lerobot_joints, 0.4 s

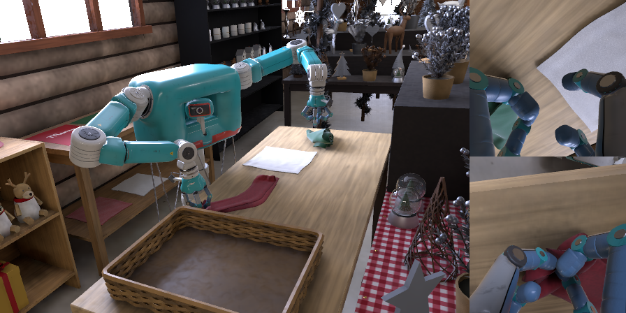R joints 55 70 -74 133 65 -70 19, 329 -247 810, 8 12 -99, 52 84 14, 0, tips 0 3 114, 19 0 91, 0 17 121, -19 0 91. L joints 78 95 -78 122 -81 78 -23, 368 395 953, 0 0 -100, 40 -92 0, 37, tips 0 27 120, 19 0 91, 0 -23 123, -19 0 91. Torso joints 417. Base. Camera 1272 -970 1445, -67 65 -36, 71 70 -7
{"right_j1.pos": 54.8, "right_j2.pos": 70.2, "right_j3.pos": -74.2, "right_j4.pos": 132.9, "right_j5.pos": 65.2, "right_j6.pos": -69.6, "right_j7.pos": 18.7, "right_grip.pos": 0, "right_thumb_x.pos": 0.0, "right_thumb_y.pos": 3.2, "right_thumb_z.pos": 114.3, "right_index_x.pos": 19.1, "right_index_y.pos": 0.0, "right_index_z.pos": 91.0, "right_middle_x.pos": 0.0, "right_middle_y.pos": 17.0, "right_middle_z.pos": 120.5, "right_ring_x.pos": -19.1, "right_ring_y.pos": 0.0, "right_ring_z.pos": 91.0, "left_j1.pos": 78.1, "left_j2.pos": 95.0, "left_j3.pos": -78.3, "left_j4.pos": 122.2, "left_j5.pos": -81.0, "left_j6.pos": 78.0, "left_j7.pos": -23.0, "left_grip.pos": 29, "left_thumb_x.pos": 0.0, "left_thumb_y.pos": 27.4, "left_thumb_z.pos": 120.5, "left_index_x.pos": 19.3, "left_index_y.pos": 0.0, "left_index_z.pos": 91.1, "left_middle_x.pos": 0.0, "left_middle_y.pos": -22.9, "left_middle_z.pos": 122.9, "left_ring_x.pos": -19.5, "left_ring_y.pos": 0.0, "left_ring_z.pos": 91.1, "t1.pos": 417.3, "forward.pos": 0.0, "left.pos": 0.0, "turn_left.pos": 0.0}

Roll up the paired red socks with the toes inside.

{"right_j1.pos": 55.2, "right_j2.pos": 70.0, "right_j3.pos": -74.2, "right_j4.pos": 132.9, "right_j5.pos": 65.9, "right_j6.pos": -70.3, "right_j7.pos": 18.8, "right_grip.pos": 0, "right_thumb_x.pos": 0.0, "right_thumb_y.pos": 9.9, "right_thumb_z.pos": 109.8, "right_index_x.pos": 19.2, "right_index_y.pos": 0.0, "right_index_z.pos": 90.9, "right_middle_x.pos": 0.0, "right_middle_y.pos": 6.2, "right_middle_z.pos": 116.9, "right_ring_x.pos": -19.2, "right_ring_y.pos": 0.0, "right_ring_z.pos": 90.9, "left_j1.pos": 78.1, "left_j2.pos": 95.0, "left_j3.pos": -78.3, "left_j4.pos": 122.1, "left_j5.pos": -81.0, "left_j6.pos": 78.1, "left_j7.pos": -23.0, "left_grip.pos": 29, "left_thumb_x.pos": 0.0, "left_thumb_y.pos": 26.9, "left_thumb_z.pos": 120.5, "left_index_x.pos": 19.2, "left_index_y.pos": 0.0, "left_index_z.pos": 91.5, "left_middle_x.pos": 0.0, "left_middle_y.pos": -23.1, "left_middle_z.pos": 123.0, "left_ring_x.pos": -19.6, "left_ring_y.pos": 0.0, "left_ring_z.pos": 91.0, "t1.pos": 417.1, "forward.pos": 0.0, "left.pos": 0.0, "turn_left.pos": 0.0}
